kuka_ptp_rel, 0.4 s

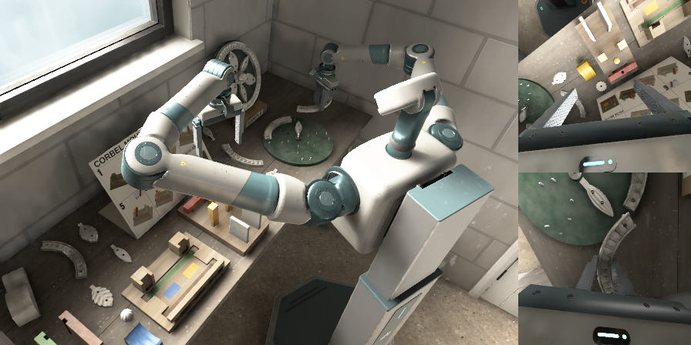R joints 101 42 -111 84 -80 77 -50, 686 -317 81, 0 0 -100, 100 0 0, 30. L joints 122 60 -99 122 114 -97 63, 463 310 274, 0 0 -100, 0 100 0, 128. Torso joints 690. Base. Camera -373 756 1116, 57 -42 -71, -53 -84 7

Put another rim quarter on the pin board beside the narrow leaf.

R: PTP_REL {A1 -0.45, A2 0.03, A3 2.37, A4 3.59, A5 -0.85, A6 1.53, A7 -35.84}
R: GRIP(20.4)
L: PTP_REL {A1 0.03, A2 -0.03, A3 0.02, A4 -0.05, A5 0.04, A6 -0.04, A7 -0.01}
